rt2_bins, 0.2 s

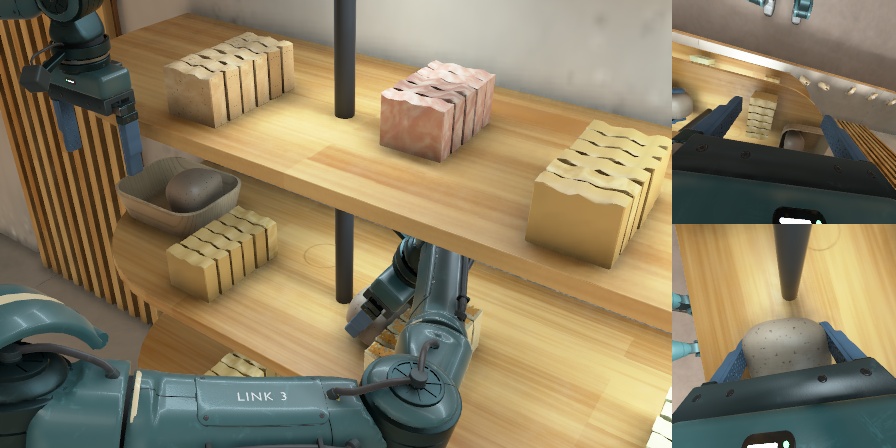R 575 -229 998, 11 52 -85, 99 -7 9, 95. L 406 96 1222, 0 0 -100, 0 100 0, 110. Camera -114 -639 1653, 69 48 -54, 57 -82 0

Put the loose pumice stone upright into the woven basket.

0 125 131 136 138 114 130 54 128 128 128 128 128 128 0
